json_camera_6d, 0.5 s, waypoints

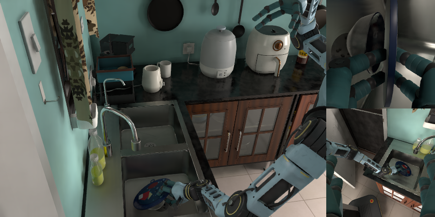R 360 -268 933, -65 74 -15, -60 -39 70, 112, tips 19 -66 131, 19 66 131, -19 66 131, -19 -66 131. L 2 369 1245, -72 25 65, -50 -83 -24, 0, tips 19 18 128, 19 2 123, -19 1 124, -19 18 129. Camera 1106, 0 -82 -57
{"right": {"position": [0.360, -0.268, 0.933], "rotation": [-0.462, -0.547, -0.698, -0.600, -0.387, 0.700], "gripper": 0.112, "thumb": [0.019, -0.066, 0.131], "index": [0.019, 0.066, 0.131], "middle": [-0.019, 0.066, 0.131], "ring": [-0.019, -0.066, 0.131]}, "left": {"position": [0.002, 0.369, 1.245], "rotation": [-0.477, 0.497, -0.725, -0.501, -0.831, -0.241], "gripper": 0.000, "thumb": [0.019, 0.018, 0.128], "index": [0.019, 0.002, 0.123], "middle": [-0.019, 0.001, 0.124], "ring": [-0.019, 0.018, 0.129]}}

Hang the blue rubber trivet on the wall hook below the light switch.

{"right": {"position": [0.360, -0.268, 0.933], "rotation": [-0.461, -0.547, -0.699, -0.600, -0.388, 0.699], "gripper": 0.112, "thumb": [0.019, -0.066, 0.131], "index": [0.019, 0.066, 0.131], "middle": [-0.019, 0.066, 0.131], "ring": [-0.019, -0.066, 0.131]}, "left": {"position": [0.016, 0.289, 1.182], "rotation": [-0.478, 0.496, -0.725, -0.428, -0.852, -0.302], "gripper": 0.000, "thumb": [0.019, 0.002, 0.121], "index": [0.019, 0.014, 0.117], "middle": [-0.019, 0.015, 0.116], "ring": [-0.019, -0.013, 0.111]}}
